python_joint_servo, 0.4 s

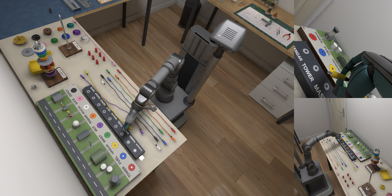R joints -13 2 2 87 -3 40 -1, 543 132 96, 26 0 -97, 93 27 25, 2, tips 15 28 90, 16 48 92, 5 38 54. Torso joints 231. Base. Camera 805 411 987, -43 -33 -84, -75 65 13
arm.servo_j([-0.221, 0.032, 0.037, 1.518, -0.055, 0.696, -0.018])
arm.gripper.move(0.002)
arm.move_thumb(0.015, 0.028, 0.090)
arm.move_index(0.016, 0.048, 0.092)
arm.move_middle(0.005, 0.038, 0.054)
torso.move(0.231)
base.move(0.000, 0.000, 0.000)

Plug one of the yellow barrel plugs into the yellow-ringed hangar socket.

arm.servo_j([-0.296, 0.144, 0.065, 1.343, -0.373, 0.722, -0.036])
arm.gripper.move(0.000)
arm.move_thumb(0.015, 0.032, 0.089)
arm.move_index(0.016, 0.045, 0.090)
